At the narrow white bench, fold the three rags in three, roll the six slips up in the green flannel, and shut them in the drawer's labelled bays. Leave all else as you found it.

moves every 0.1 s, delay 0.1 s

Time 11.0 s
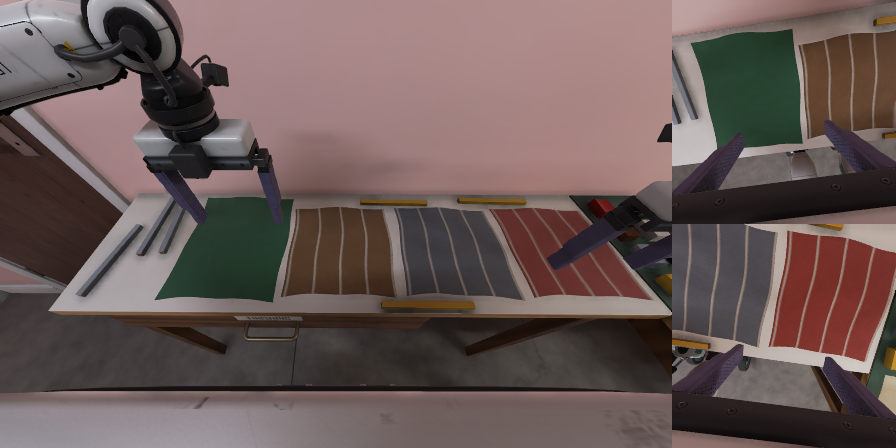C552 R610591298501600500600499500112e638530228 L461581317500600499600500500122e393523287 E500552

R454508500500500501460 L537515517501500499460
R454508501500500501460 L537515517501500499460
R454509502500500500469 L537515517500500500460
R454509501e487533537 L537514517500500500478e535502517
R454509501e486518536 L537514517
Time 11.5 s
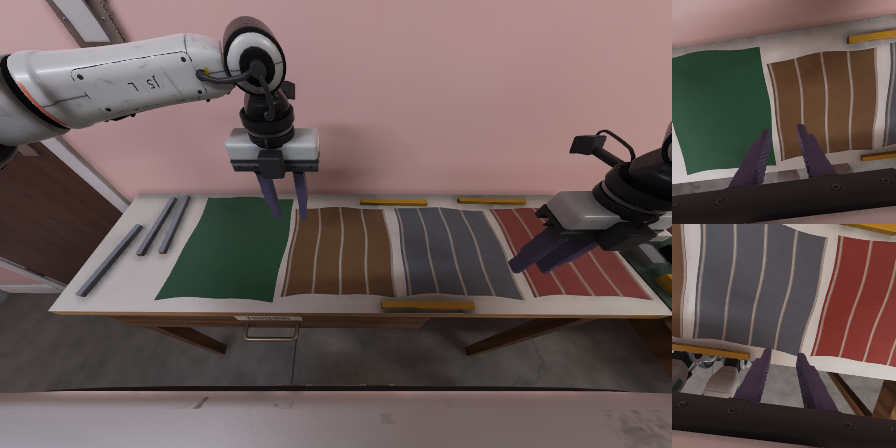C552 R585596298501600500600499500041e634550246 L482589326499600499600501500040e412525298 E500552

R454509501e486509535 L537514518
R454509501e484505536 L537515518
R454509501e483501536 L537514517
R454509501e480497537 L537514517
R455509501e480493535 L536514517
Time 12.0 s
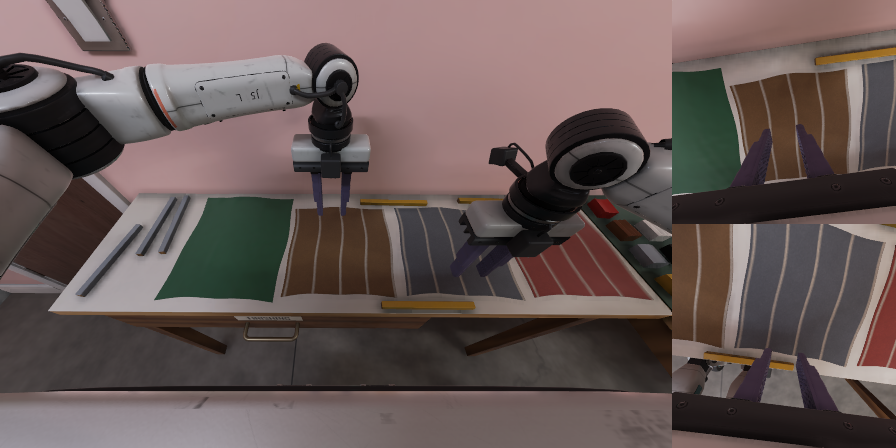C552 R562600299501600500600499500041e626553263 L500596334499600499600501500040e430528303 E500552

R463510501e481495528 L531515515
R471511500e483503520 L527515512
R474512500e484509516 L526515511
R474513501 L526514512
R474512501 L525514512
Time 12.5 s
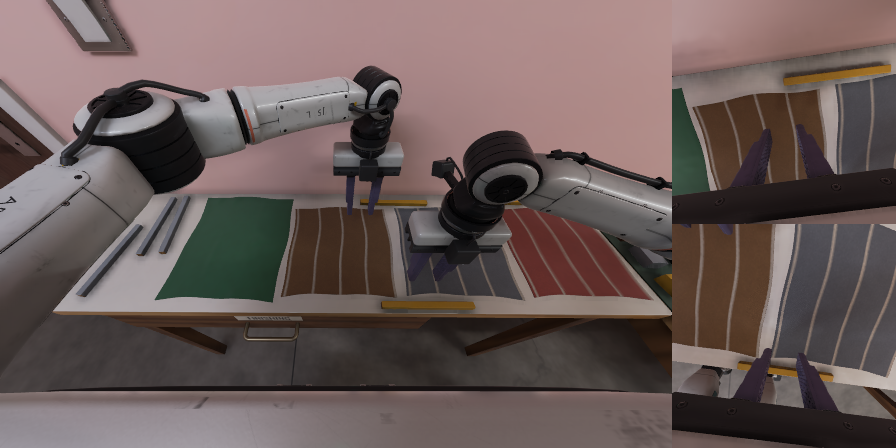C552 R542607299501600500600499500041e613554280 L518606342500600499600500500040e455534302 E500552

R474512500 L525515511
R474512500500500501500 L522512510
R476511500 L512506505
R485507501
L499500501
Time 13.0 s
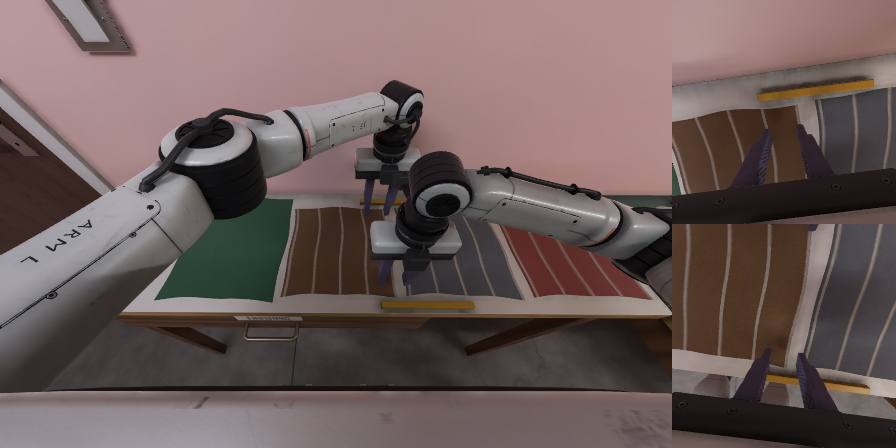C552 R530613299500600500600500500041e603559286 L527610346500600499600500500040e470538298 E500552

hold
hold
hold
R499500498 L499500498 B502500499
R499500495 L499500495 B504500498
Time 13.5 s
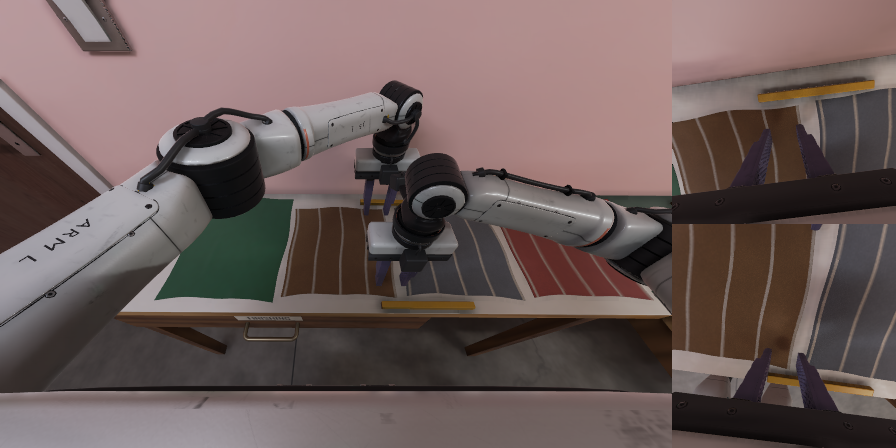C552 R529613299500600500600500500041e602559287 L526610346500600500600500500040e469538298 E500552

R499500492 L499500493 B507500497
R499500490 L498500491 B510500496
R499500489 L497500489 B513500495
R498500488500499500500 L497500488500499500500 B514500495
R498500487 L497500487 B514500495
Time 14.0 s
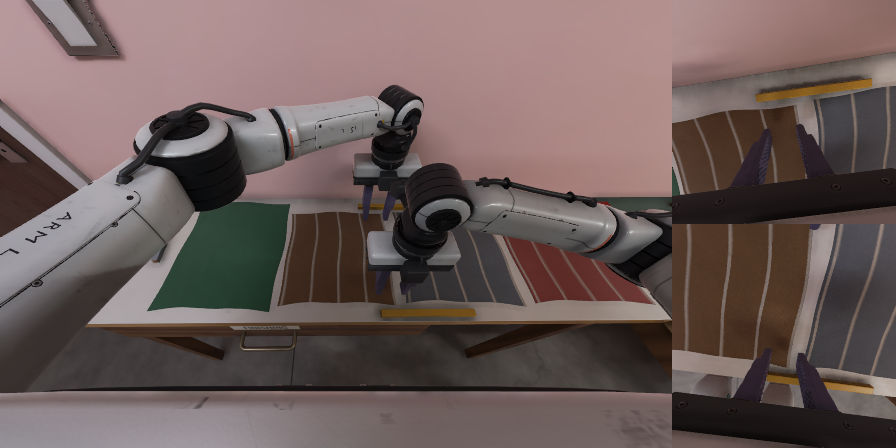C552 R529613294500600500600500500041e602560286 L525610341500600500600500500040e463537299 E500552

R498500487500499500500 L496500487 B513500495
R497500489499499500500 L496500489500499500500 B512500495
R497500491499499500500 L496500491 B510500496
R498500494500499500500 L496500493499499500500 B507500497
R499500496 L497500495 B504500498
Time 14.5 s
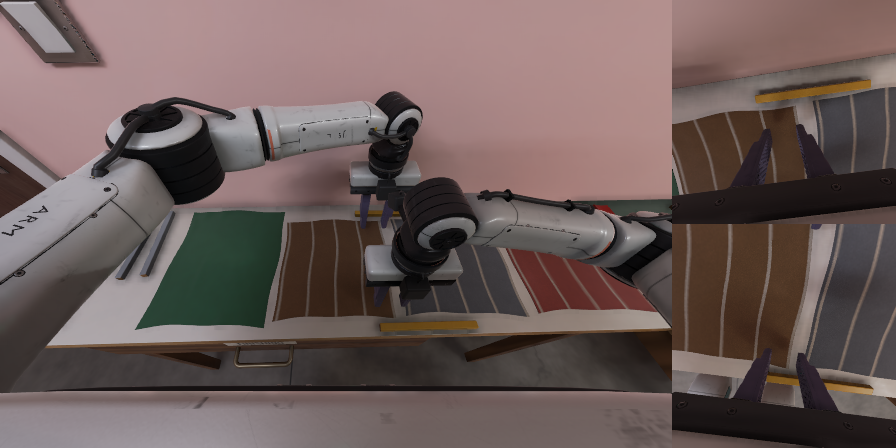C552 R527613288500600500600500502041e601561286 L523610335500600501600500502040e456536302 E500552

R499500498 L498500498
R499500500500499500500 L498500500500499500500
R498500501 L498500500
hold
hold
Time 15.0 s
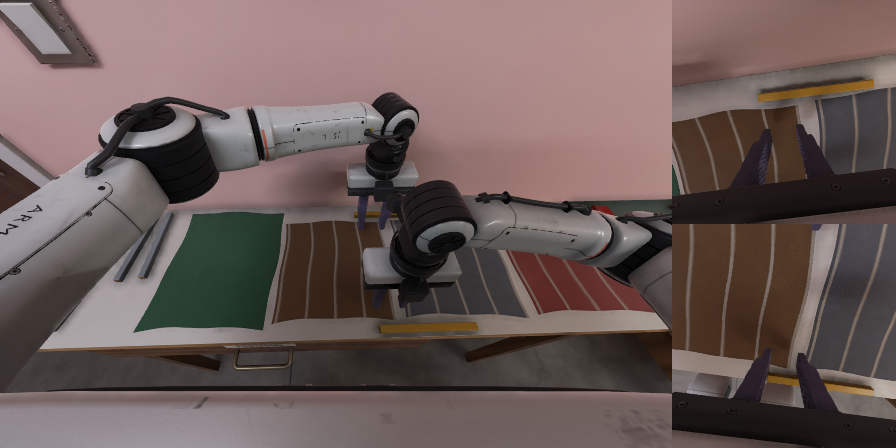C552 R527613288500600500600500503041e600561287 L522610334500600500600500503040e454536303 E500552

R500503500 L504505502
R499505500e501496501 L507510503
R499507500e501493502 L509512504
R499506500e501494502 L508511505
R499506500 L505510502
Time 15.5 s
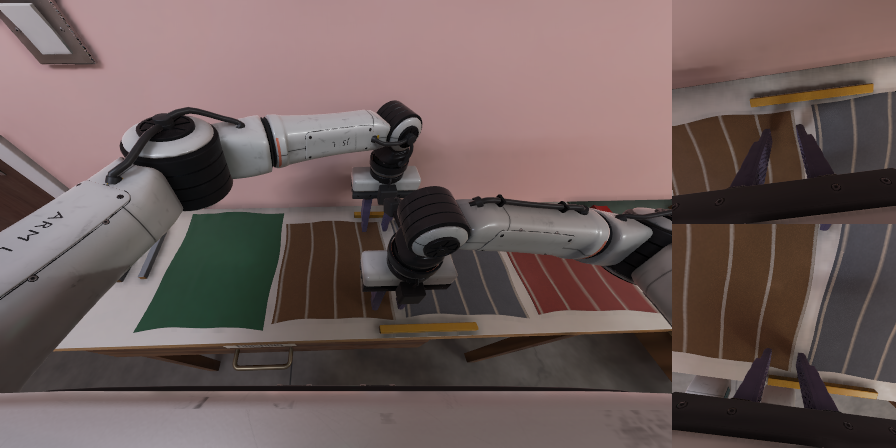C552 R526615288500600500600500503041e600559288 L526615336500600500600500503040e460539301 E500552

R500506500 L502508500
R500506500 L500506501
R500506500 L500505501
L500503500
hold
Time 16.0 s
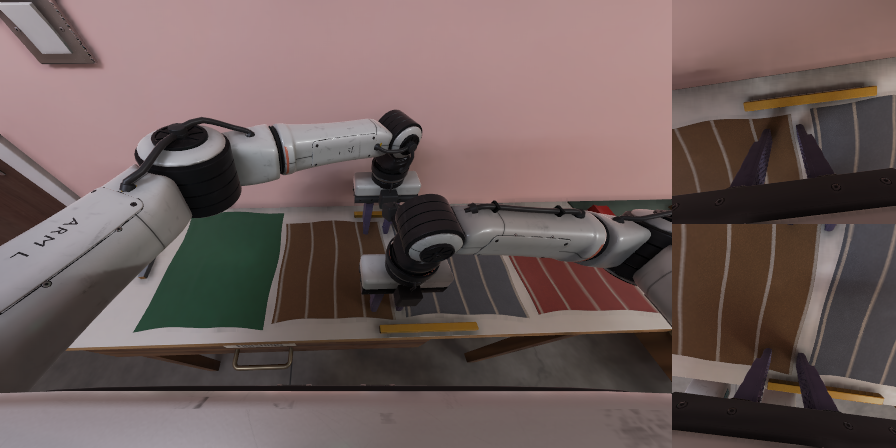C552 R526618288500600500600500503040e601560287 L526618337500600500600500503040e461541301 E500552

hold
hold
R500502500499500499494 L500502500500500500494
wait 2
R501502500500500500494 L500502500500500499494
hold
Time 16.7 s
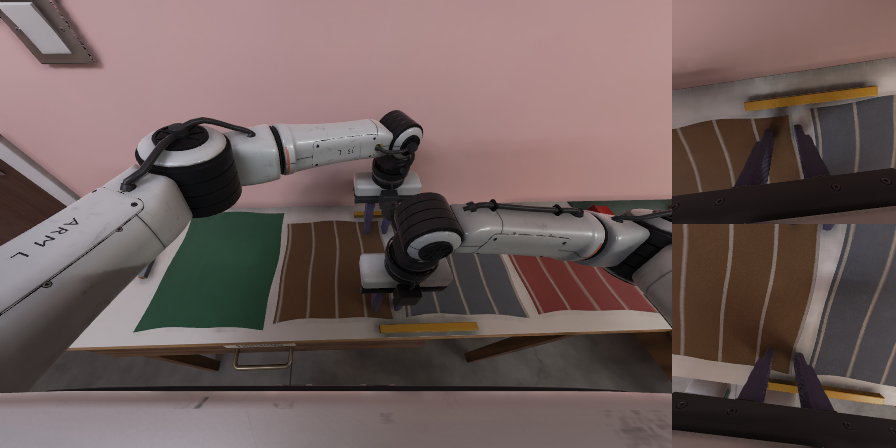C552 R526618288500600500600500503029e601560287 L526618336500600500600500503028e460541301 E500552

R502502500500500499494 L500502500499500500494
hold
R501502500500500499497 L501502500500500500497
hold
hold
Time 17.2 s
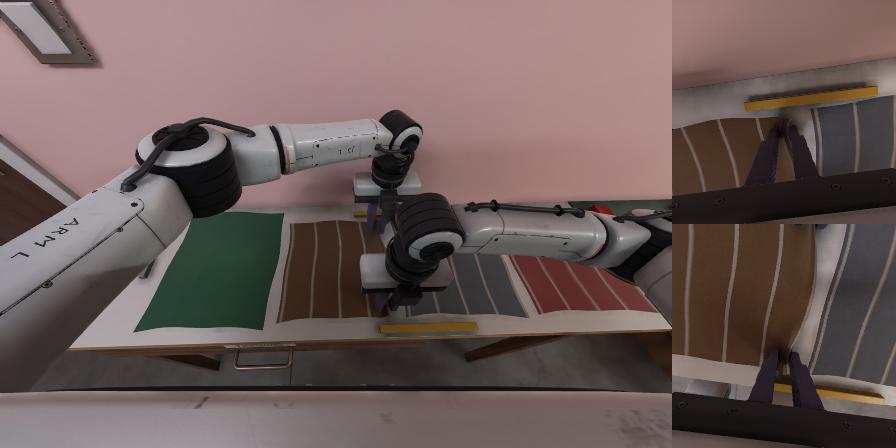C552 R526618288500600500600500503020e601560287 L526618337500600500600500503019e461541301 E500552

hold
hold
R501502500500500500494 L500502500500500499494
hold
R501502500500500499495 L500502500499500500495
hold
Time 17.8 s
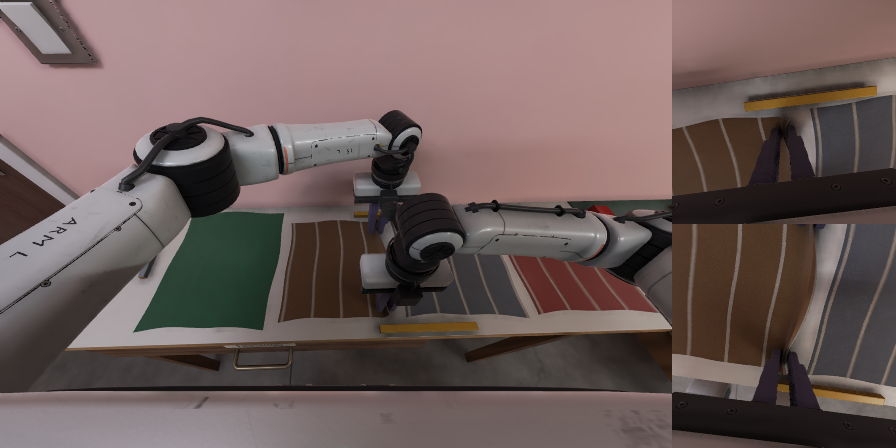C552 R526618288499600500600501503008e601560287 L526618337500600500600500503007e461541301 E500552

R502502500500500499497 L500502499500500500497
hold
R501502500500500500497 L500502500
hold
L500502500499500500497
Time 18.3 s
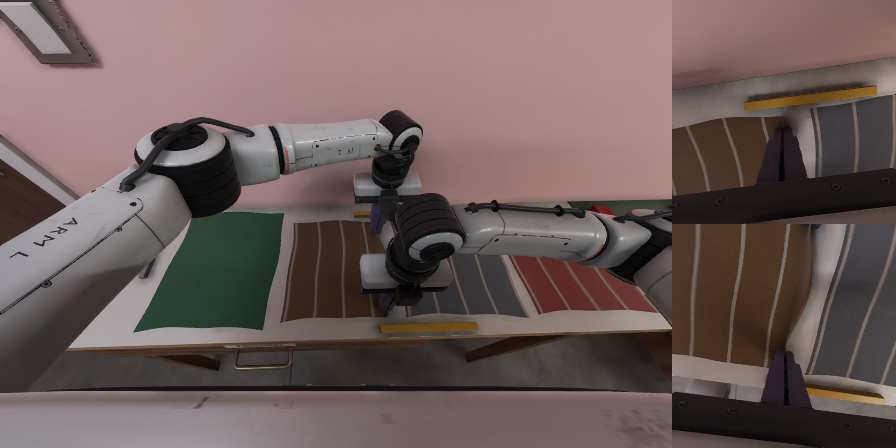C552 R526618288499600500600501503003e601560287 L526618336500600500600500503003e461541301 E500552

R501502500500500499504
hold
L500502500500500500504
hold
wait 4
R499493500500500496500e489489511 L498494500500500495500
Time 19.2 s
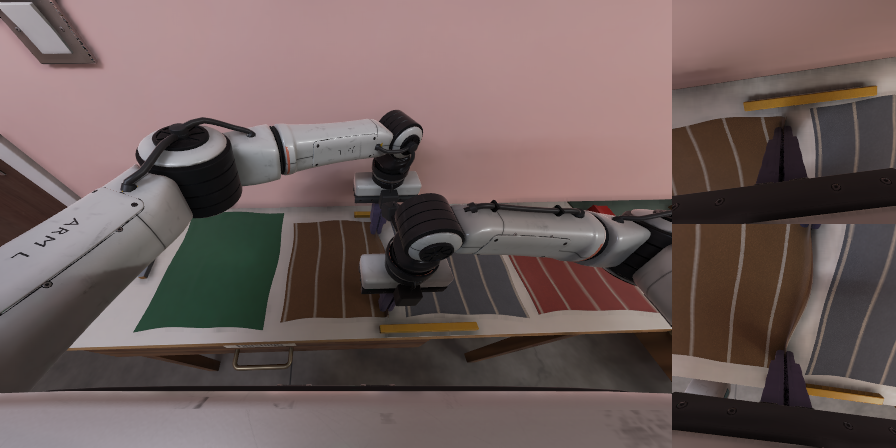C552 R526618288500600500600500503003e601560287 L526618336500600500600500503003e461541301 E500552

R497484500500500491500e477477522 L496485500500500491500
R492481500500500490500e468474524 L491480500500500490500
R489483499500500490500e465472523 L489482499500500490500
R486485499500500490500e461472521 L487485499500500490500
R483488499500500490500e457475517 L483488500500500490500
